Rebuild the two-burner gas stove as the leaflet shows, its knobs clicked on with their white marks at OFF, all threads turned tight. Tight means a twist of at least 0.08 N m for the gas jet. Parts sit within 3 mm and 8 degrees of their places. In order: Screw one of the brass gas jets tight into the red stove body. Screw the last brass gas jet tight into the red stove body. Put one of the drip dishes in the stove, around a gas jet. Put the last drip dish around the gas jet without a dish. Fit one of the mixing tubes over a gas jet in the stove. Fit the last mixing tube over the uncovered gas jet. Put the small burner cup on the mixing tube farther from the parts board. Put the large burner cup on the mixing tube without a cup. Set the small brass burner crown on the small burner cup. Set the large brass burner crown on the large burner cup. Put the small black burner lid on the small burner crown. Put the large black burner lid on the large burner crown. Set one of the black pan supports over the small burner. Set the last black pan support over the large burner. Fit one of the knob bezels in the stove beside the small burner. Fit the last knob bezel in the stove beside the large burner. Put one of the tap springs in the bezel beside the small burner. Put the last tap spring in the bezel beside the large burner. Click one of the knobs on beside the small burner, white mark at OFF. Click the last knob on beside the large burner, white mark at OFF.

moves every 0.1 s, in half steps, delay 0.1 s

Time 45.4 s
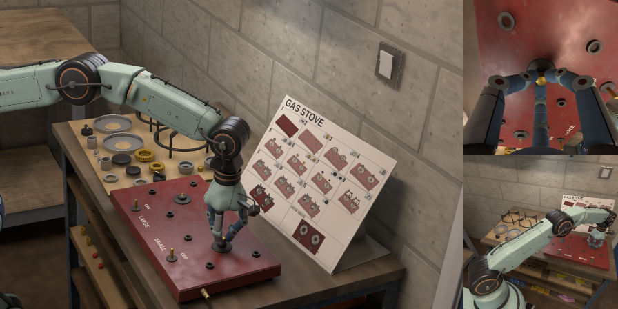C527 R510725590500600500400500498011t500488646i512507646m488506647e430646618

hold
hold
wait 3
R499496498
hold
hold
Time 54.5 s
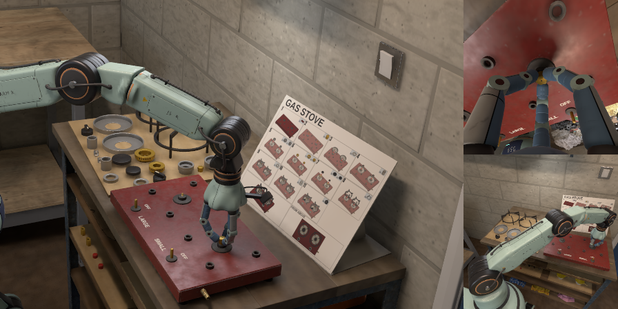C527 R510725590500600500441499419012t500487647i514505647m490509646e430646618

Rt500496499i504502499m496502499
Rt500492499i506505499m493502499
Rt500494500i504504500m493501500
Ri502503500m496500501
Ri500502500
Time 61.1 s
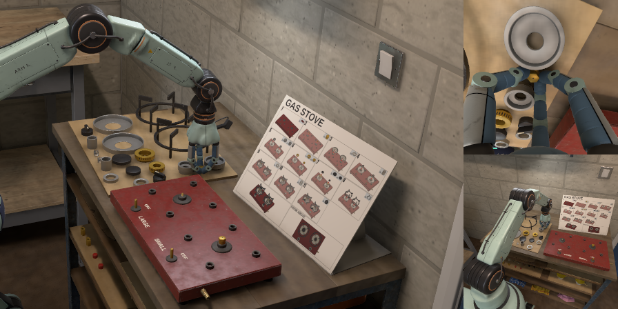C527 R496739695501600499519499402009t500475646i506502646m494502647e423635671

R500480500
R499460496
R497442484500494500500
R495430467500486500500
R492436446500472500500
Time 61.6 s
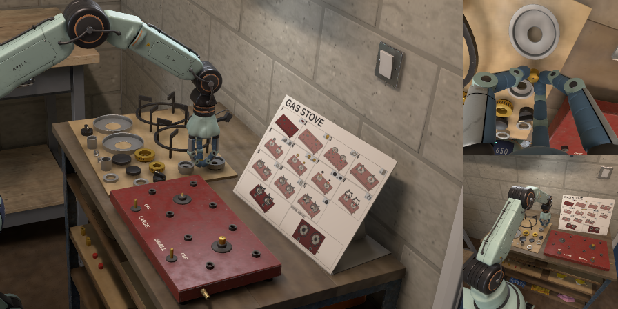C527 R496729692501600500522499402009t500475646i505502647m494502647e420627668

R490450424498458501500
R488468410500452503500
R486480401501450502500
R486492398500450500500
R485498397497448500500
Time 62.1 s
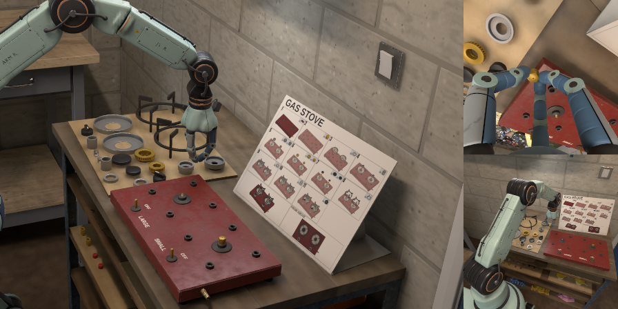C527 R492719669501600500559500419009t500475646i505502647m494502647e415617656

R487500400498448501500
R486502401498450501500
R488506413500462500500
R491508428500472500500
R494512457498484501500
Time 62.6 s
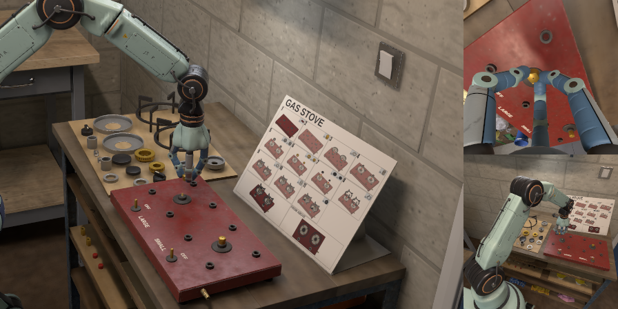C527 R488720643501600500587500451009t500475646i505502647m494502647e413613646

R497518481
R499512493
R500504497
hold
hold
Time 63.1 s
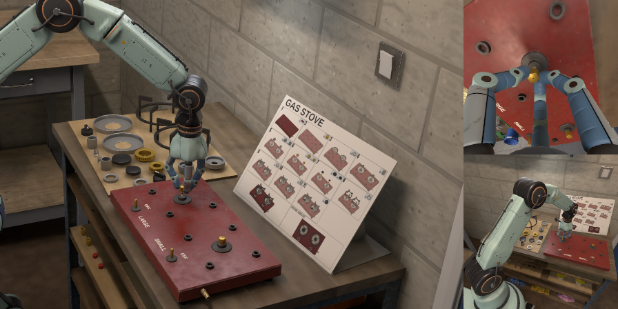C527 R488722639500600500589500455009t500475646i505502647m494502647e414614645

R500506503494500502500
R501514504490500504500
R503516503491500502500
R500512500
R500506500
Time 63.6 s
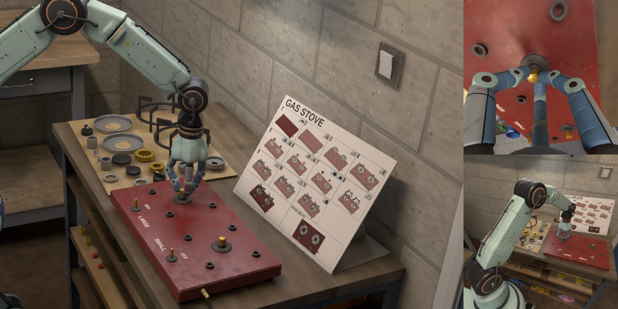C527 R488725639498600494590499455008t500475646i505502646m494502647e415616646

hold
hold
R500502497500512500500
R499502496500528500500
R499502496500548500500
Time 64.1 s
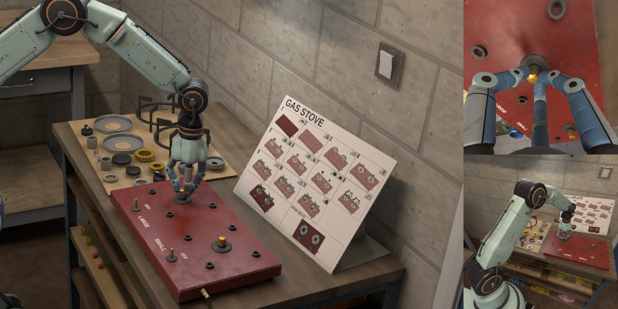C527 R488725639498600494585499447008t500475646i505502646m494502647e416616646

R498502494500566500500
R495502494500584500500
R493502492500596500500
R492502494500600500500
R492502497500602500500
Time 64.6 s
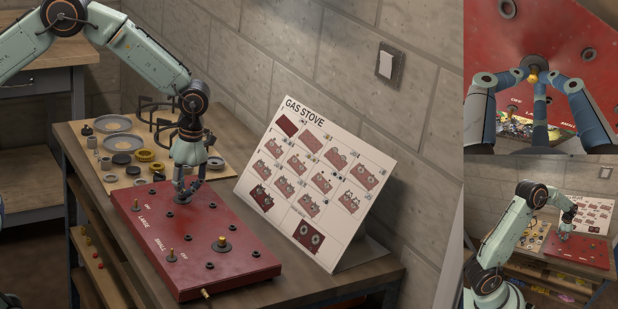C527 R486725637495600498522499402008t500475646i505502646m494502647e416617644

R490502498498602501500
R490502501501602502500
R491502502500602500500
R491502502500596500500
R494502502500560500500
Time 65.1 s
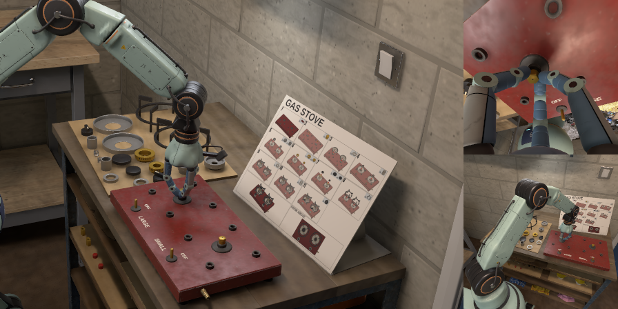C527 R483725637495600503434499425008t500475646i505502646m494502647e414615643

hold
hold
hold
Rt500494500i502503500m498503500
Rt500495499
Ri503503500m497503500
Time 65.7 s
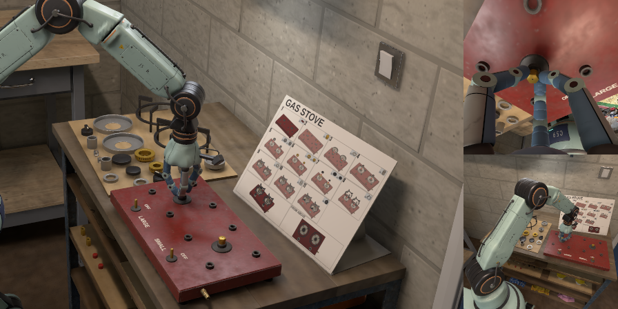C527 R483725637495600503428499431014t500472646i507503647m493504647e414615643

R501500502500500500500t500496500i503502500m497502500
Rt500497501i503502500m497502500
R500500500i503502500m497502500
Ri503502500m497502500
Ri503502500m497502500
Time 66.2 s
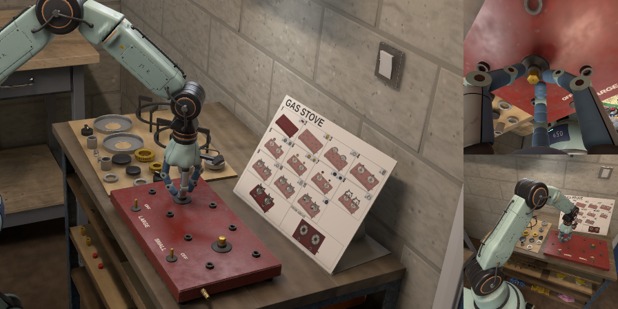C527 R483725638495600503427499431023t500468646i511506646m489507647e414615643

Ri503502500m497502500
Ri503502500m497502500
Ri503502500m497502500
Ri504502500m497502499
Ri504502500m497502500
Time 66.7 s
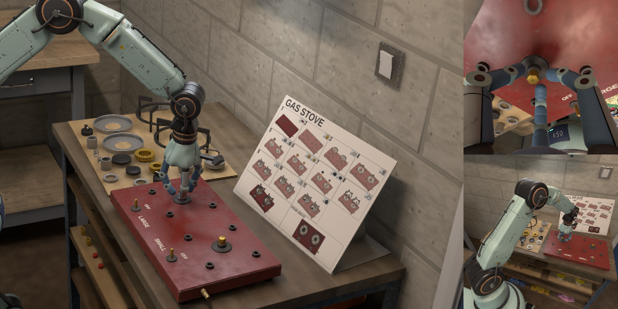C527 R483725638495600503428499431030t500468646i515509646m484509647e414615643

hold
hold
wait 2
R501500502t500504500
R503500503499500498500t500511500
R502500506497500497500t500509500m500499500
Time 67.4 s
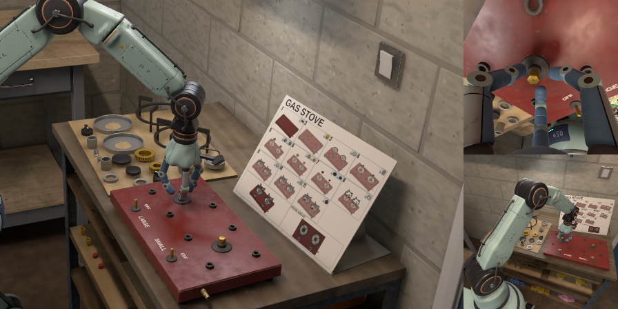C527 R484725638496600503428499431030t500472646i518511646m482510647e414615643

R504500507496500495500t500501499i495497498m505497498
R505500506496500495500t500503500i499500500m500499500
R505500506496500495500t500503499i497498498m504498498
R504500505t500508498i493496497m507496496
R501502504497500497500t500502501i502501501m498502501
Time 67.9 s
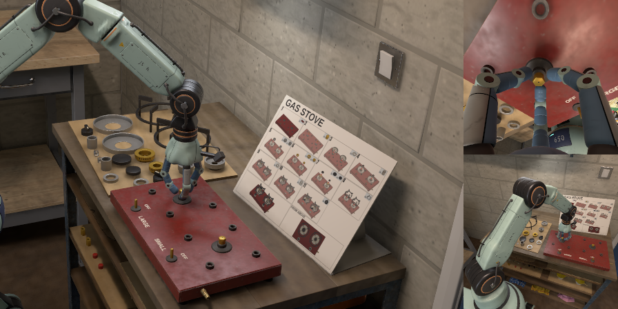C527 R485725640500600500427500431018t500480645i514508644m487508645e413614645

R503502503t500501500i499499500m501499500
R501500502t500498501i505503502m495503502
Rt500499501
hold
hold
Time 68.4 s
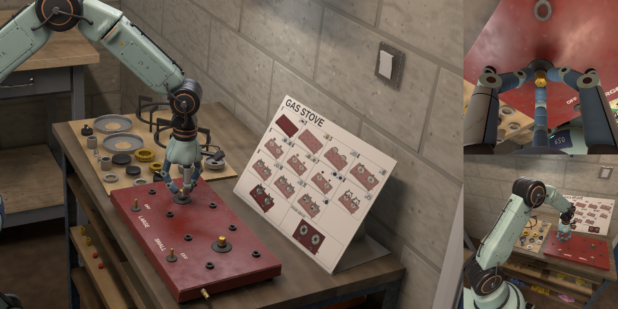C527 R485726640501600499428500431024t500480647i517510646m482510646e413614645

hold
R500500500500494500500
R500500500500476500500
R500500500500454500500
R500500500500428500500
R500500500500406500500
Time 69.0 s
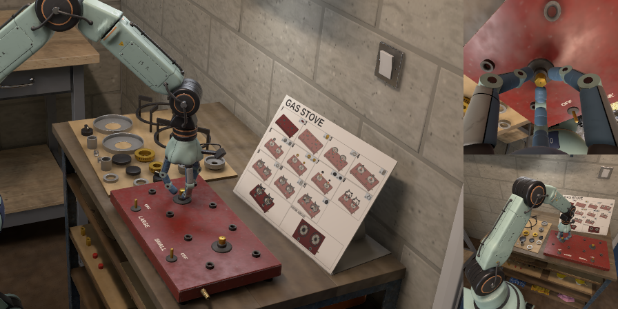C527 R485726640501600499447500415025t500480647i517510646m482510646e413614645

R500500500500394500500
R500500500500394500500
R500500500498394501500
R500500500498394501500
R500500500501392502500
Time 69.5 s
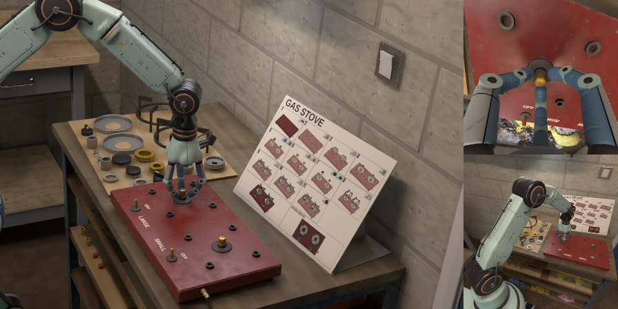C527 R485725640501600499542499409025t500480647i517510646m482510646e413614645

R500500500501394502500
R500500500500394500500
R500500500500392500500
R500500500500394500500
R500500500500396500500
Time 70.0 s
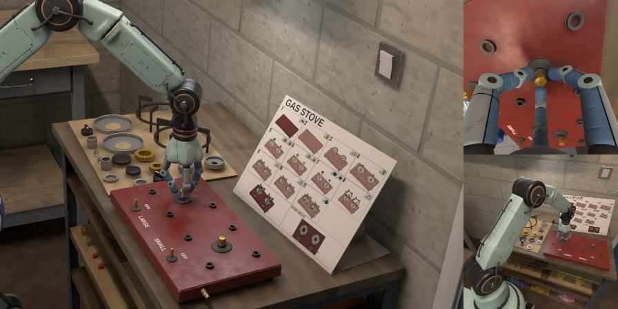C527 R485725640500600499599500488025t500480647i517510646m482510646e413614645

R500500500500394500500
R500500500500394500500
R500500500500394500500
R500500500498394501500
R500500500498396501500
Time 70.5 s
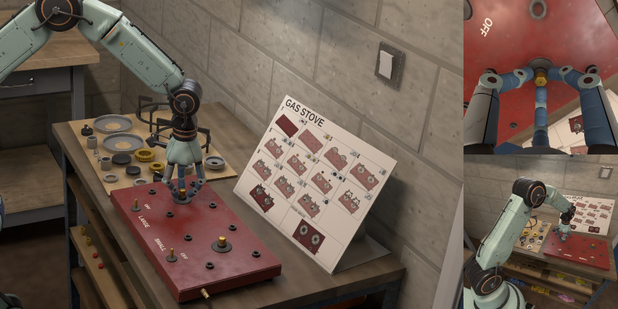C527 R485725640500600500562500578025t500480647i517510646m482510646e413614645

R500500500500396500500
R500500500500394500500
R500500500500400500500
R500500500500440500500
R500500500500480500500
